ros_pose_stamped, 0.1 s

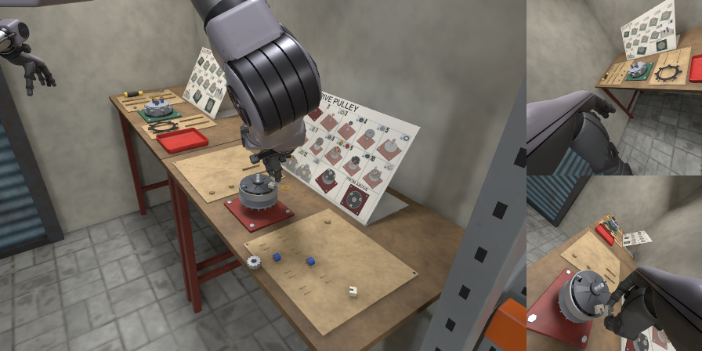R 254 -409 135, 19 -17 -97, 90 42 10, 4, tips 14 33 124, 22 60 126, 5 44 63, -12 42 56, -28 40 51. L 592 425 260, 0 0 -100, -100 0 0, 96, tips 15 12 123, 26 -105 124, 5 -106 125, -16 -106 122, -40 -102 103. Base. Camera -541 -424 594, 86 5 -50, 6 -100 0
right_pose: {position: {x: 0.2542, y: -0.4086, z: 0.1353}, orientation: {x: 0.539, y: 0.833, z: -0.020, w: 0.126}}
right_gripper: {position: 0.0042}
right_thumb: {thumb_x: 0.0144, thumb_y: 0.0331, thumb_z: 0.1240}
right_index: {index_x: 0.0216, index_y: 0.0602, index_z: 0.1258}
right_middle: {middle_x: 0.0050, middle_y: 0.0445, middle_z: 0.0627}
right_ring: {ring_x: -0.0117, ring_y: 0.0421, ring_z: 0.0561}
right_little: {little_x: -0.0277, little_y: 0.0398, little_z: 0.0511}
left_pose: {position: {x: 0.5924, y: 0.4248, z: 0.2601}, orientation: {x: 0.707, y: -0.707, z: 0.000, w: 0.000}}
left_gripper: {position: 0.0960}
left_thumb: {thumb_x: 0.0150, thumb_y: 0.0120, thumb_z: 0.1231}
left_index: {index_x: 0.0259, index_y: -0.1054, index_z: 0.1244}
left_middle: {middle_x: 0.0050, middle_y: -0.1062, middle_z: 0.1253}
left_ring: {ring_x: -0.0161, ring_y: -0.1063, ring_z: 0.1217}
left_little: {little_x: -0.0397, little_y: -0.1020, little_z: 0.1032}
base: {forward: 0.0000, left: 0.0000, turn_left: 0.000}

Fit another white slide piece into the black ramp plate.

right_pose: {position: {x: 0.2684, y: -0.3995, z: 0.1383}, orientation: {x: 0.426, y: 0.896, z: 0.006, w: 0.126}}
right_gripper: {position: 0.0000}
right_thumb: {thumb_x: 0.0166, thumb_y: 0.0445, thumb_z: 0.1205}
right_index: {index_x: 0.0206, index_y: 0.0488, index_z: 0.1213}
right_middle: {middle_x: 0.0050, middle_y: 0.0446, middle_z: 0.0627}
right_ring: {ring_x: -0.0116, ring_y: 0.0421, ring_z: 0.0560}
right_little: {little_x: -0.0275, little_y: 0.0399, little_z: 0.0510}
left_pose: {position: {x: 0.5925, y: 0.4246, z: 0.2600}, orientation: {x: 0.707, y: -0.707, z: 0.000, w: 0.000}}
base: {forward: 0.0001, left: 0.0000, turn_left: 0.000}
